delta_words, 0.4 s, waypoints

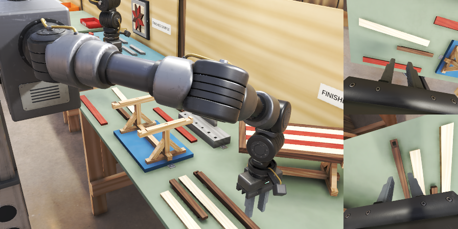R 230 636 685, 0 100 0, -88 0 -48, 34. L -259 507 1468, 1 100 0, 50 0 -87, 28. Base. Camera 714, 0 46 89, 100 -1 0

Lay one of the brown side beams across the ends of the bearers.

R left 23 down 40 away 43 L left 1 away 1 tipaway 0 B500500500
